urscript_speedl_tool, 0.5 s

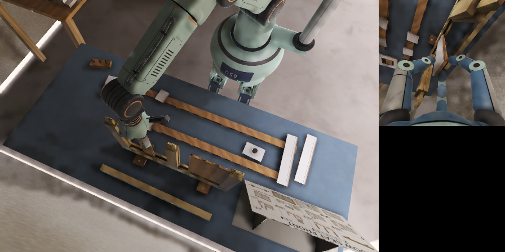R -141 736 266, 0 100 0, -39 0 -92, 31, tips 0 -24 147, 21 12 146, -20 12 147. Base. Camera 1026, 3 92 38, 100 -3 0

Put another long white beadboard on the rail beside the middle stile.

speedl(in_tool([0.000, 0.000, 0.000, 0.00, 0.00, 0.00]), a=5)
rq_move(219)
set_thumb([0.000, 0.014, 0.001])
set_index([-0.011, -0.006, 0.001])
set_middle([0.013, -0.007, 0.001])
set_base([0.000, 0.000, 0.000])
